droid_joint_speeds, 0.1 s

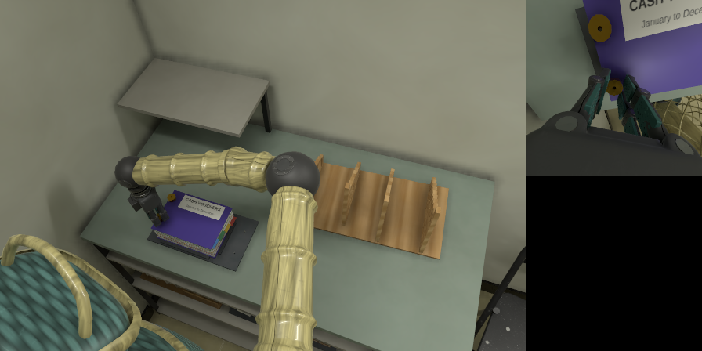R joints 94 -13 73 87 -85 -73 127, 540 389 106, 0 0 -100, -48 -88 0, 24. Torso joints 724. Base. Camera 91 -293 1213, 51 31 -80, 39 -92 -11

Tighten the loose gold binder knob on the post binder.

[0.02, 0.02, -0.02, 0.03, 0.02, 0.09, 0.38, 0.83, -0.003, 0.000, 0.000, 0.00]
